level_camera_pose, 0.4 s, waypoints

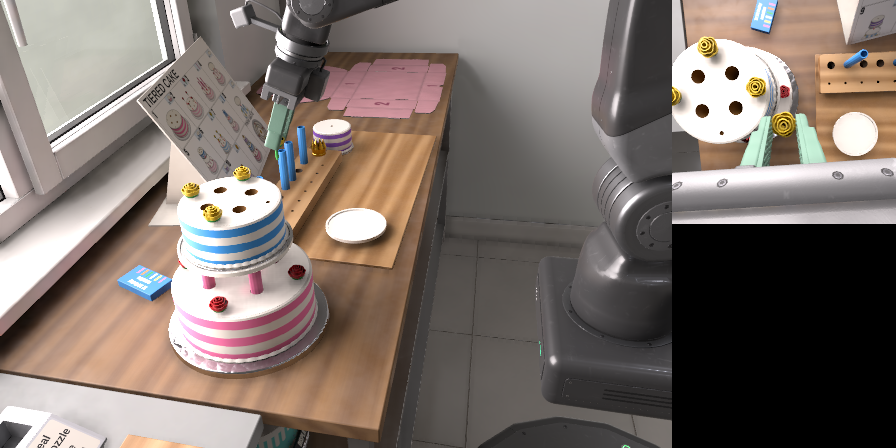R -103 336 775, -34 94 8, 23 0 97, 24. Base. Camera 612, -3 53 84, 100 6 0
R474584444466594508523500597024 B500500500

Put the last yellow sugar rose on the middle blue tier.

R472581423466594507523501597021
